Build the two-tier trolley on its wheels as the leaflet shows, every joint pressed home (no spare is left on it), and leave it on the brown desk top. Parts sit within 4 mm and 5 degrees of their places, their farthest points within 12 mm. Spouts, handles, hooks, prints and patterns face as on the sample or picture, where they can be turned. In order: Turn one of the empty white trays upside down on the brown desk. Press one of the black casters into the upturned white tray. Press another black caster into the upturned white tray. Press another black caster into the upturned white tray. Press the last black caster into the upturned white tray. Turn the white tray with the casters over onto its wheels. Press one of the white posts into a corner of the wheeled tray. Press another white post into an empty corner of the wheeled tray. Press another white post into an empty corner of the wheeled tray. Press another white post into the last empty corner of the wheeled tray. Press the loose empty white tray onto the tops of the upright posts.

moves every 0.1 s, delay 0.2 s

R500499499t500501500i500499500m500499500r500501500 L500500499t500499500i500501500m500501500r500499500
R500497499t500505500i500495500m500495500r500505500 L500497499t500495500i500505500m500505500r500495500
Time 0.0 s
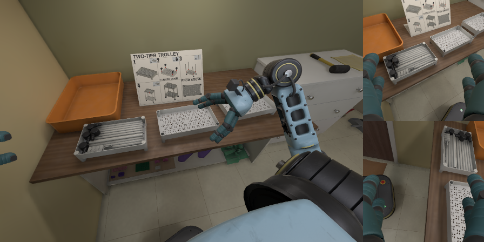C547 R521582325424563486468482593112t519434631i519566631m481566631r481434631e593602288 L417549283527549583595498470112t519566631i519434631m481434631r481566631e389588202 E469547

R500493499e506493503 L500493499t500495500i500505500m500505500r500495500
R501493499t500504500i500496500m500496500r500504500e507492503 L501492499t500495500i500505500m500505500r500495500
R501495499t500504500i500496500m500496500r500504500 Lt500495500i500505500m500505500r500495500
Rt500504500i500496500m500496500r500504500 Lt500495500i500505500m500505500r500495500
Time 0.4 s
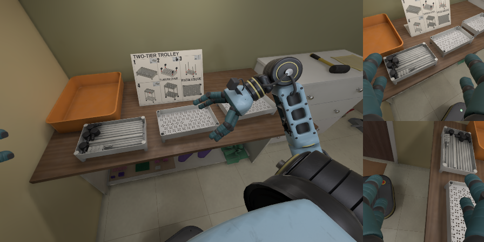C547 R521580325424563486468483593106t519439631i519561631m481561631r481439631e594601289 L417548283527549583595498470107t519561631i519438631m481438631r481562631e388587202 E469547

R500499499t500504500i500496500m500496500r500504500 Lt500495500i500504500m500504500r500496500
Rt500504500i500496500m500496500r500504500 Lt500496500i500504500m500504500r500496500
Rt500504500i500496500m500496500r500504500 Lt500496500i500504500m500504500r500496500
Rt500504500i500496500m500496500r500504500 Lt500496500i500504500m500504500r500496500
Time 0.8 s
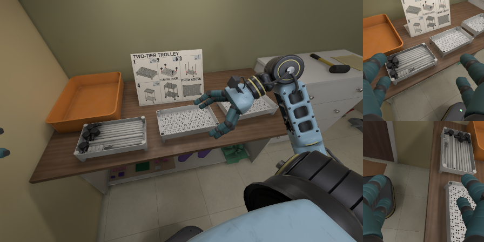C547 R521580325424563486468483593097t519444631i519557632m481557632r481443632e595599289 L417547283527549583595498470095t519555631i519444631m481444631r481556631e387586203 E469547

Rt500504500i500496500m500496500r500504500 Lt500496500i500504500m500504500r500496500
R501499498t500504500i500496500m500496500r500504500 L500499498t500496500i500504500m500504500r500496500
Rt500504500i500496500m500496500r500504500 Lt500496500i500504500m500504500r500496500
Rt500504500i500496500m500496500r500504500 Lt500495500i500504500m500504500r500496500
Rt500504500i500496500m500496500r500504500 Lt500495500i500504500m500504500r500496500
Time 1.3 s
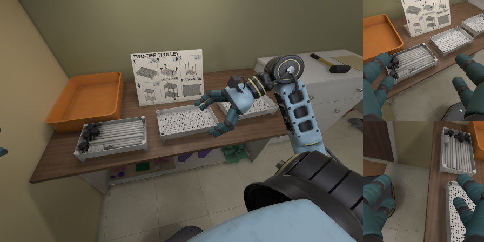C547 R521579324424563486468483593085t519450631i519551632m481551632r481449632e595599289 L417546283527549583595498470083t519549631i519449631m481449631r481551631e387586203 E469547

Rt500504500i500496500m500496500r500504500 Lt500495500i500504500m500504500r500496500
Rt500504500i500496500m500496500r500504500 Lt500495500i500504500m500504500r500496500
Rt500504500i500496500m500496500r500504500 Lt500495500i500505500m500505500r500495500
Rt500504500i500496500m500496500r500504500 Lt500495500 B501499499
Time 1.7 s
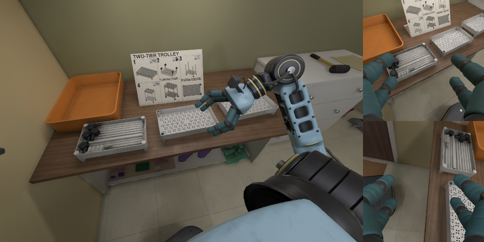C547 R521579324424563486468483593076t519455631i519547631m481547631r481453631e595599289 L417546283527549583595498470073t519543631i519454631m481454631r481546631e387586202 E469547

Rt500504500i500496500m500496500r500504500 Lt500495500i500505500m500505500r500495500 B505496495
Rt500504500i500496500m500496500r500504500 L501500499t500495500i500505500m500505500r500495500 B513489488
Rt500505500i500496500m500496500r500504500 Lt500495500i500505500m500505500r500495500 B522481479
Rt500505500i500496500m500496500r500504500 Lt500495500i500505500m500505500r500495500 B530473470
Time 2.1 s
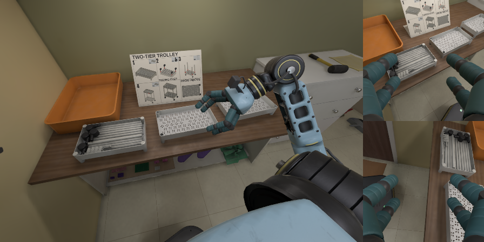C547 R521579325424563486468482593066t519460631i519542631m481542631r481458631e595599290 L417546283527549583595498470062t519537631i519459631m481459631r481541631e388586202 E469547

Rt500505500i500496500m500496500r500504500 Lt500495500i500505500m500505500r500495500 B537467463
Rt500505500i500496500m500496500r500504500 Lt500495500i500505500m500505500r500495500 B543462458
Rt500505500i500495500m500495500r500505500 Lt500495500i500505500m500505500r500495500 B547458454
Rt500505500i500495500m500495500r500505500 Lt500495500i500505500m500505500r500495500 B549455451
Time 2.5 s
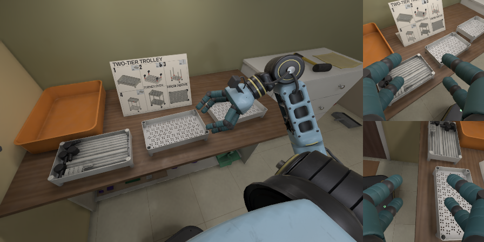C547 R521579325424563486468483593056t519466631i519538631m481538631r481462631e594599288 L417547283527549583595498470050t519531631i519464631m481464631r481536631e388586198 E469547

Rt500505500i500495500m500495500r500505500 Lt500495500i500505500m500505500r500495500 B550454450
Rt500506500i500495500m500495500r500505500 Lt500495500i500505500m500505500r500495500 B550455451
Rt500506500i500495500m500495500r500505500 Lt500495500i500505500m500505500r500495500 B548457453
Rt500506500i500494500m500494500r500506500 Lt500495500i500505500m500505500r500495500 B544461456
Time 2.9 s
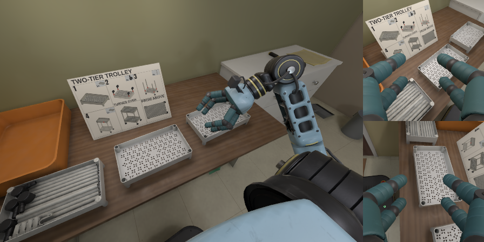C547 R521579324424563486468483593045t519472631i519533632m481533632r481467632e593599287 L417547282527549583595498470038t519524631i519470631m481470631r481530631e388586196 E469547

Rt500506500i500494500m500494500r500506500 Lt500494500i500506500m500506500r500494500 B538465461
Rt500506500i500494500m500494500r500506500 Lt500494500i500506500m500506500r500494500 B532471468
Rt500506500i500494500m500494500r500506500 Lt500494500i500506500m500506500r500494500 B525478475
Rt500506500i500494500m500494500r500506500 Lt500494500i500506500m500506500r500494500 B517486483
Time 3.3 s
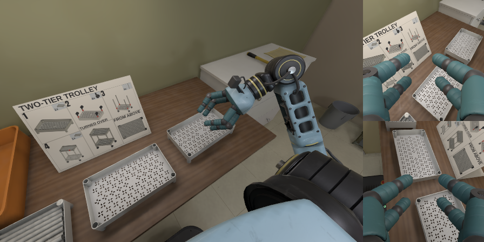C547 R521580324424563485468483593031t519480631i519526632m481526632r481474632e594599287 L418547282527549583595498470026t519518631i519476631m481476631r481524631e387586198 E469547

Rt500506500i500494500m500494500r500506500 Lt500494500i500506500m500506500r500494500 B508494492
Rt500506500i500494500m500494500r500506500 Lt500494500i500506500m500506500r500494500
Rt500506500i500494500m500494500r500506500 Lt500494500i500506500m500506500r500494500
Rt500506500i500494500m500494500r500506500 Lt500495500i500506500m500506500r500494500
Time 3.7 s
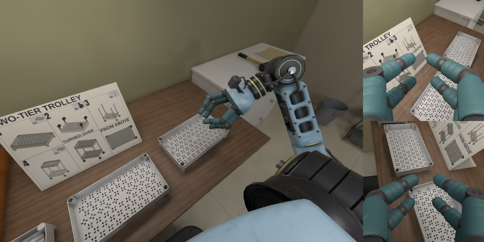C547 R521580324423563485468483593016t519487631i519520632m481520632r481480632e595599288 L417546282527550583595498470011t519510631i519483631m481483631r481517631e387586201 E469547

Rt500506500i500494500m500494500r500506500 Li500506500m500506500r500494500
Ri500494500m500494500r500506500 Li500506500m500506500r500494500
Ri500494500m500494500r500506500 Li500506500m500506500r500494500
Ri500494500m500494500r500506500 Lt500499499i500504499
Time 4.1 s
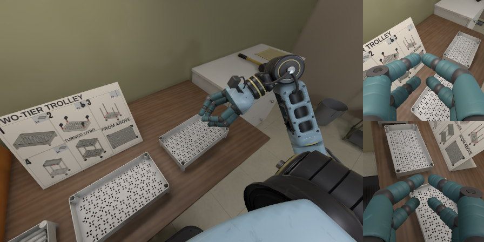C547 R521579324424563485468483593002t519494632i519513632m481513632r481487632e595599289 L417547282527549583595498470000t519505631i519489631m481490631r481510631e387586202 E469547

Ri500496499m500496499r500504499 Lt500492496i500511495m500510495r500490495
Rt500507496i500489495m500489495r500511495 Lt500494497i500508496m500507496r500493496
Rt500505497i500492496m500493497r500507497 Lt500496499i500505498m500504498r500496498
Rt500504498i500494497m500496498r500504498 Li500505498
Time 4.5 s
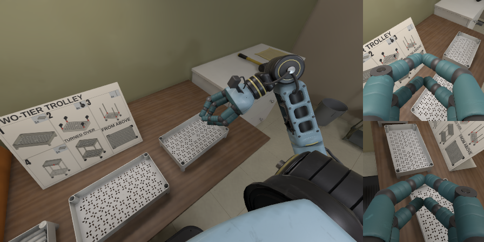C547 R521579324424563486468483593000t519496631i519508632m481506631r481494631e595599289 L417546282527549583595498470000t519504631i519492631m481494631r481506631e388586203 E469547

Lt500497498
Rt500503499i500495498 Lt500497498 E501500
Li500505497 E514503
E542510
Lt500497499i500504498 E576518
Rt500503498 Lt500498499 E605524
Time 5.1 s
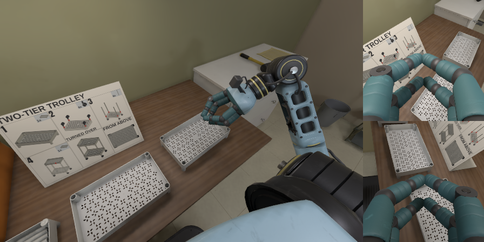C547 R524579324423563488471483594000t519495631i519508631m481506631r481494631e596599287 L419546285529549582595498468000t519504631i519492631m481494631r481506631e387586206 E470547

Ri500496497m500497498r500503498 E618527
Ri500496497 Lm500503498r500497498 E611526
Rt500502499i500496498 E586520
hold
